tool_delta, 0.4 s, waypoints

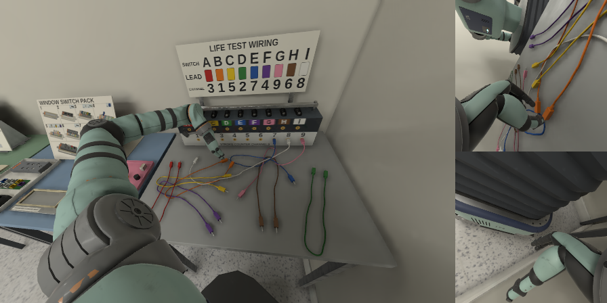R 220 964 -293, 19 88 -44, -23 47 85, 81, tips 13 -10 103, 18 89 104, 3 90 105. L -74 450 459, 36 92 15, -39 0 92, 12, tips 13 -22 104, 12 -57 106, 5 -37 62. Base. Head 41 37. Camera 1347, -7 68 73, 99 10 0

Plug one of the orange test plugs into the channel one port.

R500500500t500500500i500500500m500500500 L509499532501500502501t501500500i500500500m500500499 B500500500
